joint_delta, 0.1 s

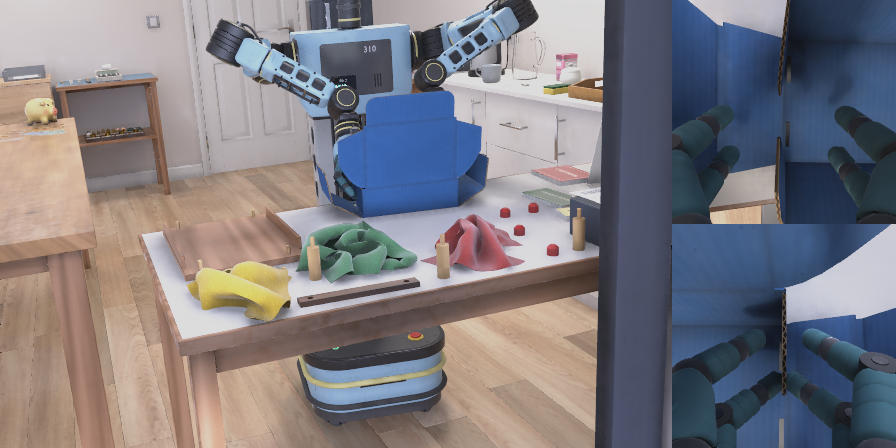R joints 111 27 -127 110 -118 55 5, 531 -95 51, 53 1 -85, 1 -100 0, 26, tips 19 -21 131, 19 21 131, -19 7 128, -19 -7 128. L joints 117 37 -126 121 -105 60 -3, 467 126 75, 37 0 -93, 1 -100 0, 75, tips 18 46 131, 19 -45 131, -19 -45 131, -19 45 131. Torso joints 591. Base. Camera 2248 -413 491, -95 14 -28, 17 98 -7

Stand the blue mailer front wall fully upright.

R497499499498498499501501t500500500i500500500m500489494r500511495 L498499499499498499501501t500500500i500500500m500500500r500500500
